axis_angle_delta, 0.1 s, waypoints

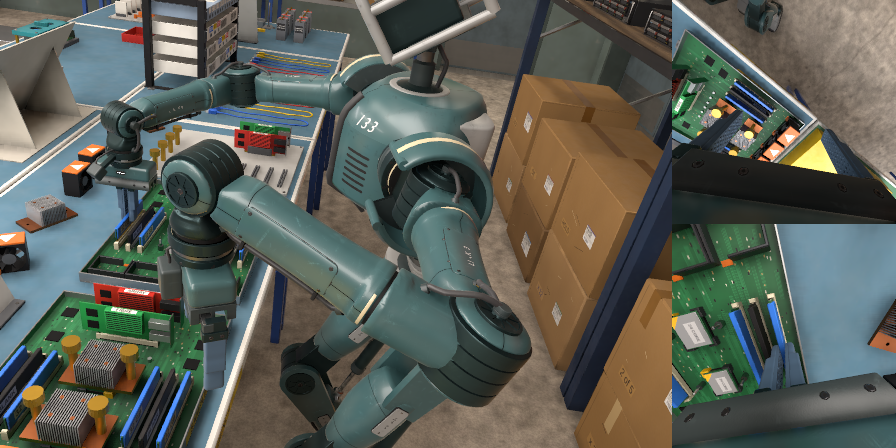R 546 -165 45, 0 0 -100, 98 -22 0, 6. L 351 408 219, 0 0 -100, -26 97 0, 110. Base. Camera 312 913 679, -16 -85 -50, -99 12 12

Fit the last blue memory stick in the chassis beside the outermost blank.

right position: -0.1 0.0 -1.4; rotation: 0.97 0.12 0.22 0.7; gripper: 0.0
left position: 0.0 -0.1 0.0; rotation: 0.24 -0.97 -0.02 0.5
base: -0.1 0.0 0.0
